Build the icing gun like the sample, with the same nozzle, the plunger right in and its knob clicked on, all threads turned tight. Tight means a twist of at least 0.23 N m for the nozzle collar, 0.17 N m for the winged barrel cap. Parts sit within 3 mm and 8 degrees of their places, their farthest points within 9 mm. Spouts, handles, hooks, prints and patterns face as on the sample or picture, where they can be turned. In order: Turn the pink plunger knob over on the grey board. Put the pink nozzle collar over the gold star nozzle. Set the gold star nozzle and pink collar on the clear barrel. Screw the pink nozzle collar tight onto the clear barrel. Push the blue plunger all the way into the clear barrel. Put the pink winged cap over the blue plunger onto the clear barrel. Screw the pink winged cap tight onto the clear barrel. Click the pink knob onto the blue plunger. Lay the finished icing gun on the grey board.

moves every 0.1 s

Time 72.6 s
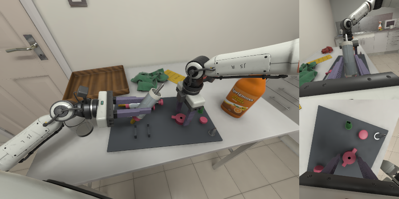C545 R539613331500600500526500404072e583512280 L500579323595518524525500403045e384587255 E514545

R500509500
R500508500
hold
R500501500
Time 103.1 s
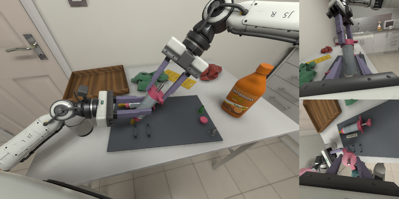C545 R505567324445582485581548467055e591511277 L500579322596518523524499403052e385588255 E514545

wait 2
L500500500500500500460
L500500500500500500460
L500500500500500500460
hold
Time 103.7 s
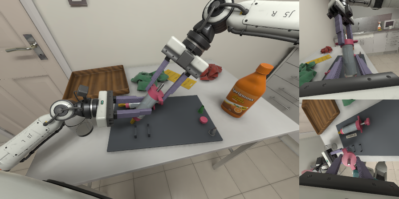C545 R505567324445582485581548465055e591511277 L500579322596518523524499403052e385588255 E514545

hold
L500499500500500500490
L500499500500500500490
L500500500500500500490
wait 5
R500500500500500500515
hold
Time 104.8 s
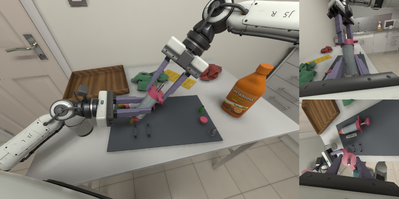C545 R505567324445582485581548465055e591511277 L500579322596518523524499403044e385588255 E514545

hold
hold
hold
hold
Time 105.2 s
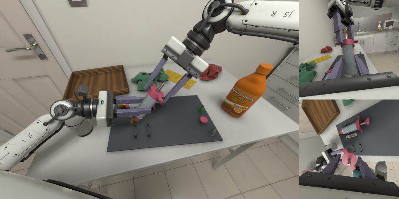C545 R505567324445582485581548465070e591511277 L500579322595518523524498403044e385588255 E514545

R503496500
R509486502
R517476504500500500484
R525470506501499499500
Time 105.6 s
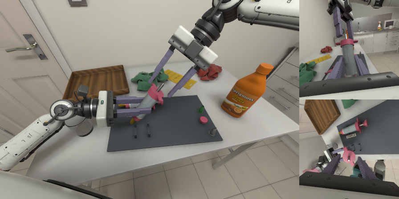C545 R510560325445582485581548465070e592509275 L500579322596518523524499403044e385588255 E514545

R534476506504495497500
R548495504509488493500
R557514503513482490500
R560526502514479488500
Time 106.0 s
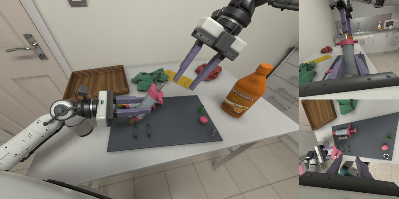C545 R532560327458590489590541490054e598507271 L500579322596518523524499403044e385588256 E514545

R559531501513478487500e519503488
R557534501512476487500e517504489
R552538501511475486500
R543547501510475485500
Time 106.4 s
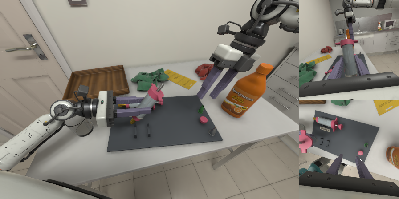C545 R556576328480598494593521530054e606510266 L500579322596518523524498403044e385588256 E514545

R532552501508476485500 L500499500
R523551501506478486500
R516545501504482490500
R508535500502490494500
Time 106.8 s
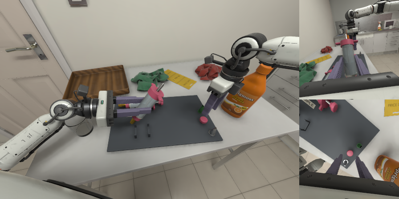C545 R566597328499600499581502558054e608516267 L500579322595518523524499403044e385588256 E514545

R503523500
R500510500
hold
hold
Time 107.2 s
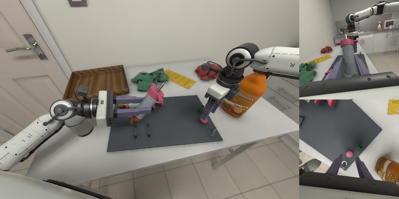C545 R566602328500600499581500559054e608519268 L500579322596518523524499403044e385588256 E514545

R499508501501500500500e499500501
R499518502
R499522501
R499521501
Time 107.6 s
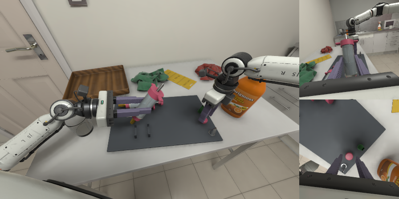C545 R565609328500600500581500559054e607521269 L500579322595518523524499403044e385588255 E514545

R499517501
R500512500
R500509500
R500507500
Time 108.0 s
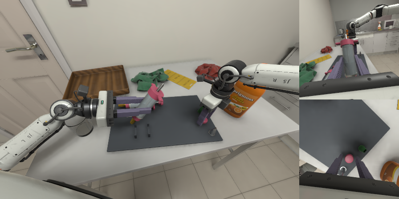C545 R565615329500600500581500559054e607524270 L500579322595518523524499403044e385588256 E514545

R500504500
hold
hold
R500500500500499500460
R500500500500499500460
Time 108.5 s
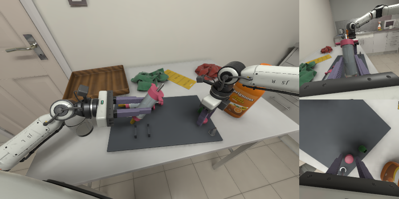C545 R565615329500600500580500559054e607525270 L500579322596518523524499403044e385588256 E514545

R500500500500500500460
hold
R500500499500500500461
hold
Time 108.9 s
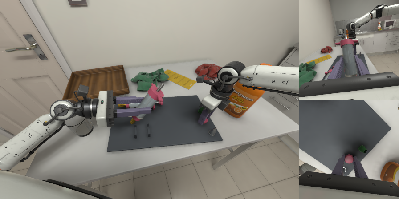C545 R565615329500600500580500559033e607525270 L500579322596518523524499403044e385588255 E514545

R500500500
hold
hold
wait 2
R500489500
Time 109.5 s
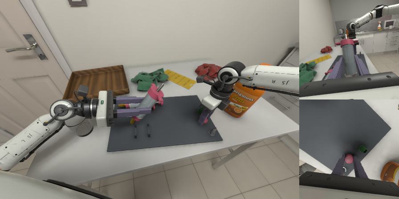C545 R565615328500600500580500559033e607525270 L500579322596518523524499403044e385588255 E514545

R499476500500501501500
R495465500500502502500
R489460499499503504500
R477456500497505508500
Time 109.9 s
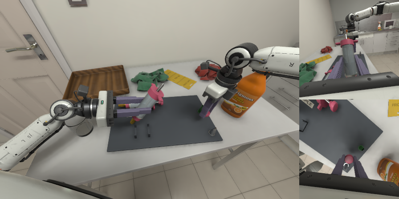C545 R562599328495600500583504556033e608519268 L500579322596518523524499403044e385588256 E514545

R465453499495508513500e492485502
R459452499494510515500
R459452499494510514500
R459452499493509514500
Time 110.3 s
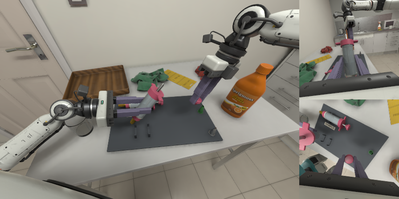C545 R544577328474596493586527543033e604514270 L500579322596518523524499403044e385588256 E514545

R459451499493509515500
R459451499493509514500
R460452499492509514500
R461456499492508513500
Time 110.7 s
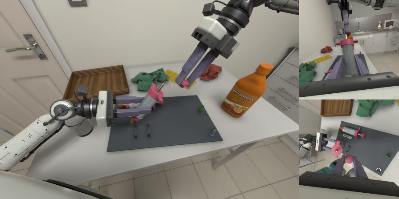C545 R526556328452587487583549526033e598510273 L500579322595518523524499403044e385588256 E514545

R465465499493507511500
R473486498496504507500
R482505497498502503500
R491509498
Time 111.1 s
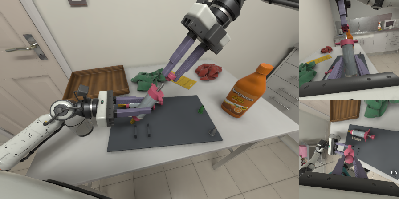C545 R515551327445582485580557518033e593510275 L500579322596518523524499403044e385588256 E514545

hold
hold
hold
R498505500
R495508499e499500501
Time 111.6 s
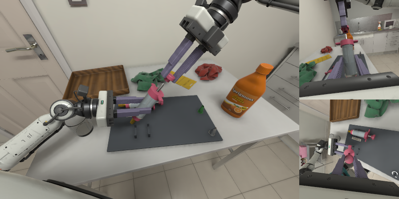C545 R515552327445582485580557518033e593511275 L500579322596518523524499403044e385588256 E514545

R495509499499499500500e498500501
R495507499
R495507499
R496507499
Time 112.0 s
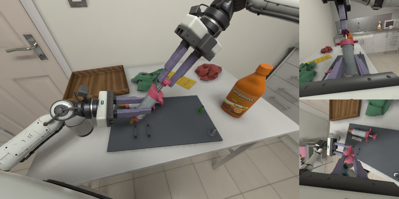C545 R512556326445582484580557519033e592511276 L500579322596518523524499403044e385588255 E514545

R496507499
R495508498500500501500
R494510497500500502500
R492513497
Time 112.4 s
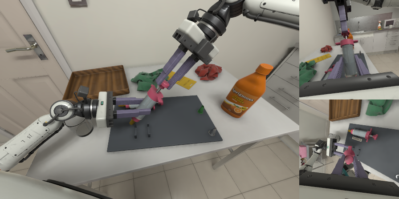C545 R511558326444581485579558518033e593513276 L499581322595520523524498403044e384587255 E514545

R490515496499500501500
R488518495
R487519495499499501500
R487520495499499502500
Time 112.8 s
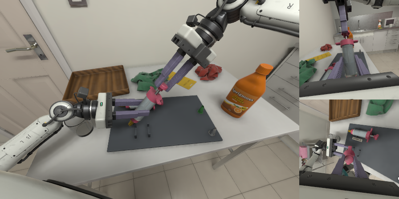C545 R510561326442580485578560518033e594514276 L498583322595521523524498403044e384587254 E514545

R487518494
hold
hold
R490511495500499499500
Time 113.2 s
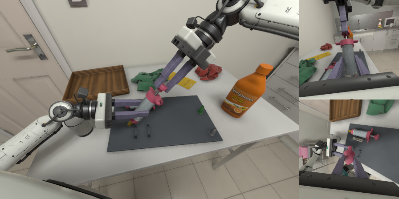C545 R510562326442580485578560518033e594515276 L498583322595522523524498403044e383587254 E514545

R493505496
R496501497500499498500
R499498498
R500496499500499499500
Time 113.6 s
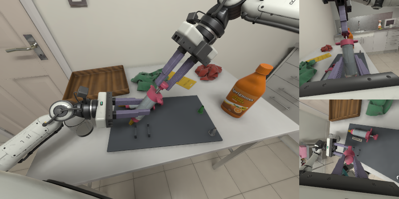C545 R511559326444581485579558518033e593513276 L499581322595520523524498403044e384587255 E514545

R501496499500500499518
R500497499
R500499499
hold
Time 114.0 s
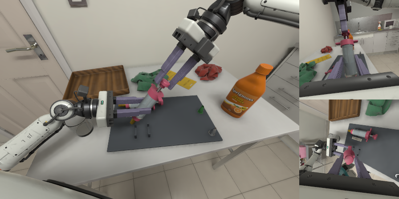C545 R511558326445582485580557518051e593512276 L500579322595518523524499403044e385588255 E514545

hold
hold
R505492502
R511484503 L500501499500500501500
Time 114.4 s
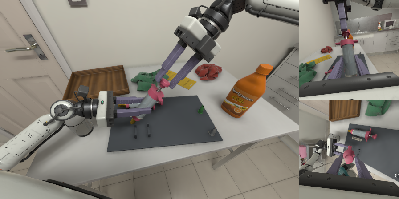C545 R513555326444582485580558518051e593512276 L500579322595519523524499403044e385588255 E514545

R518480502 L499508497499502508500
R525480501 L497515494497503516500
R531487497 L495524491496505525500
R535495494 L492529489495506530500
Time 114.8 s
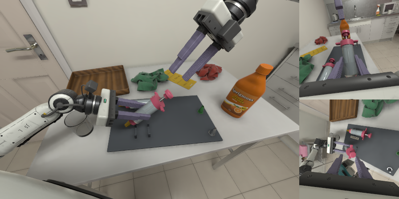C545 R525549326444582485580558518051e597510273 L499588319587547516518500402044e381579265 E514545

R530499493 L490530489494506532500
R520500495 L489528489494506531500
R509501498 L490521492496506525500
L493514495497504517500
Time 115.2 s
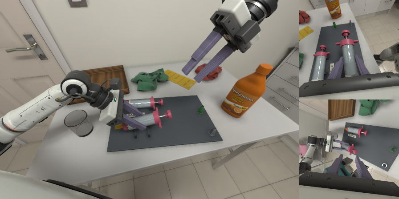C545 R532549324444582485579558518051e603511269 L494599315561579505510499400044e388575283 E514545

R500500499 L497507497498502509500
hold
hold
hold
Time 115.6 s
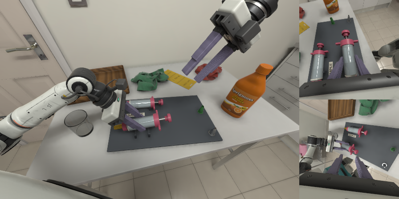C545 R532549324444582485580558518051e603511269 L494600315557582503509498400044e392575286 E514545

L499508501500500504500
L498517501499500508500
L499521500498500509500
L499521500499500509500
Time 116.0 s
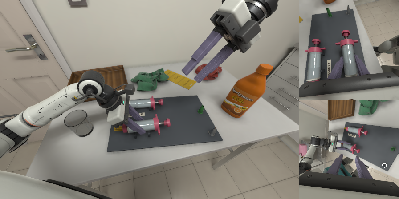C545 R532549324444582485580558518051e603511269 L493607315547588502509497400044e395576289 E514545

L499518500500499506500
L500513500500499502515
L500507499
L500501500500501500500
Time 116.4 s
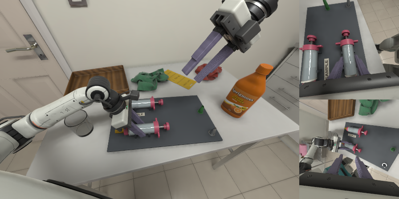C545 R532548324444582485580558518051e603511269 L493612315543590502510497401044e397578289 E514545

hold
hold
hold
hold
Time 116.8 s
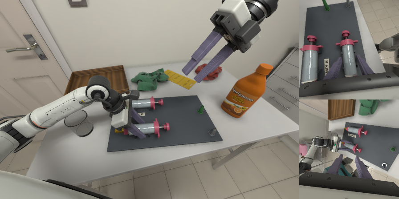C545 R532549324444582485580558518051e603511269 L493612315543590502509497400059e398578290 E514545

hold
hold
hold
L495490500
L490479500
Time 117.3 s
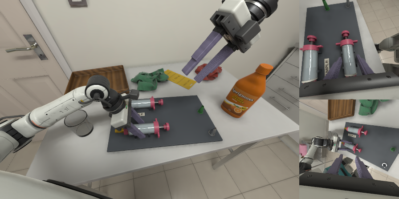C545 R532549324444582485580558518051e603511269 L492611315543590502509497400059e397577290 E514545

L488469499
L487462499
L489457500
L491457500e505485514
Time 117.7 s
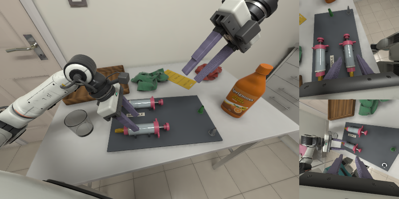C545 R532549324444582485580558518051e603511269 L487594315543590502510498400059e395569293 E514545

Re499498500 L494465500
L497476499
L498488500
L499497500
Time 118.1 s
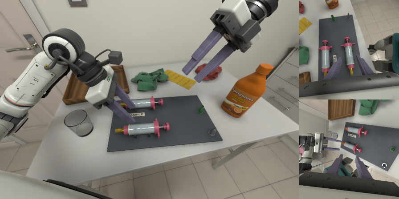C545 R532548324444582485580558518051e603510269 L485583315543590502509498400059e396565297 E514545

L500500500
hold
hold
hold
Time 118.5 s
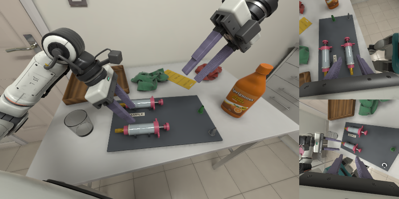C545 R532548324444582485580558518051e603510269 L485583315543590502509497400059e396565297 E514545

hold
hold
hold
hold
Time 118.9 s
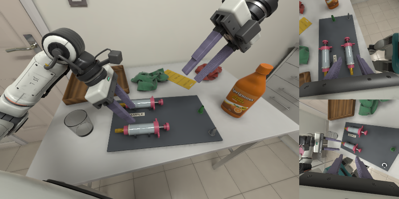C545 R532548324444582485580558518051e603510269 L485583314543590502509497400059e396565297 E514545

done
